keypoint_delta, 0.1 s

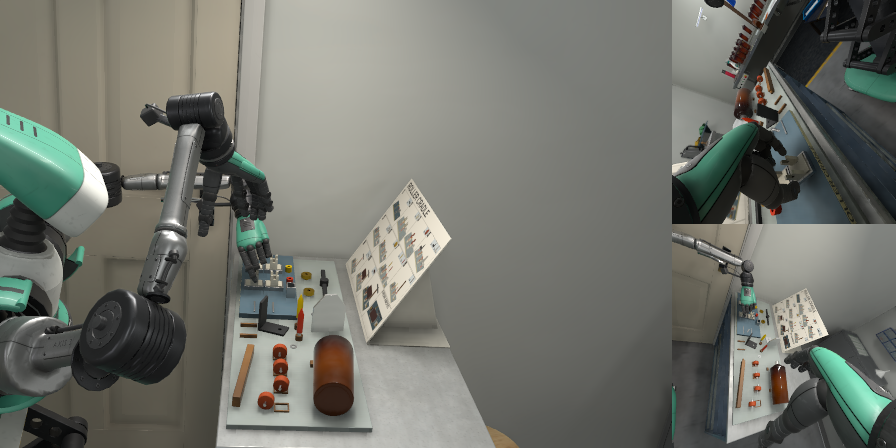R -136 413 1063, 0 100 -1, 50 1 87, 96, tips 15 -12 123, 21 106 124, 4 106 125, -13 107 122, -28 104 102. L -124 724 1534, 31 95 3, -10 1 99, 26, tips 15 -18 124, 15 -75 125, 7 -43 74, -10 -39 64, -22 -39 59. Base. Camera 1648, 4 35 93, 99 -10 0

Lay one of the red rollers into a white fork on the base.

R500500500 L501486499t500499500i500500500m500500500r500499500l500500500
